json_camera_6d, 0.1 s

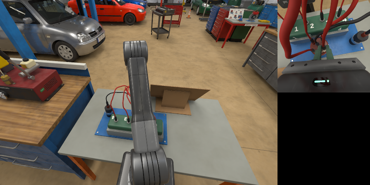R -25 42 894, -15 99 6, -97 -16 19, 14. Base. Camera 802, 0 -75 -67
{"arm": {"position": [-0.025, 0.042, 0.894], "rotation": [-0.200, 0.028, -0.979, -0.968, -0.157, 0.193], "gripper": 0.014}, "base": [0.000, 0.000, 0.000]}

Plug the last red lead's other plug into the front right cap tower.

{"arm": {"position": [-0.026, 0.057, 0.900], "rotation": [-0.182, 0.028, -0.983, -0.973, -0.152, 0.176], "gripper": 0.000}, "base": [0.000, 0.000, 0.000]}
